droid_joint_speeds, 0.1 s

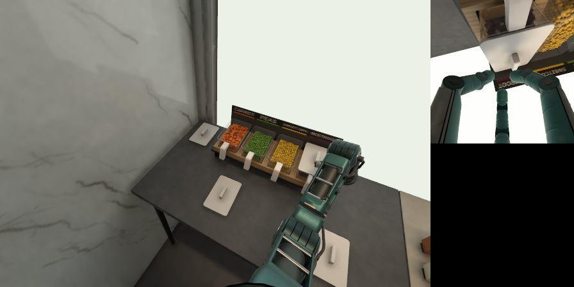R joints 10 43 77 -18 -95 -55, 723 -111 1084, 75 13 -64, 37 73 57, 29, tips 0 -23 152, 20 11 152, -20 11 152. Torso joints 766. Base. Camera 101 39 1663, 62 35 -71, 49 -87 0

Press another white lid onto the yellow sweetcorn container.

[0.37, -0.27, 0.36, 0.80, -0.46, 0.84, 0.80, 0.000, 0.000, 0.000, 0.000, 0.000, 0.000, 0.000, 0.000, 0.000, 0.000, 0.000, 0.000, 0.00]
